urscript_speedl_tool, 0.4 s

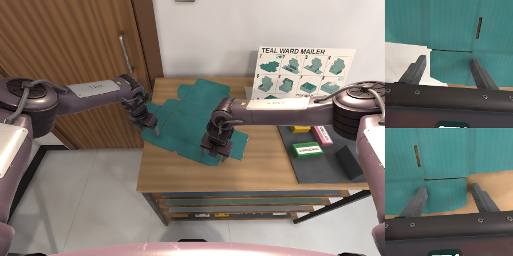R 90 668 364, -1 99 11, 92 5 -39, 76. L -197 668 489, 9 99 7, 91 -5 -40, 76. Base. Head 0 53. Camera 687, 0 80 60, 100 0 0

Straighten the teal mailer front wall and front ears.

speedl(in_tool([-0.003, 0.001, 0.021, 0.00, 0.00, 0.00]), a=5) # right
rq_move(79) # right
speedl(in_tool([-0.004, 0.000, 0.021, 0.00, 0.00, 0.00]), a=5) # left
rq_move(79) # left
set_base([0.000, 0.000, 0.000])
set_head([0.00, 0.00])
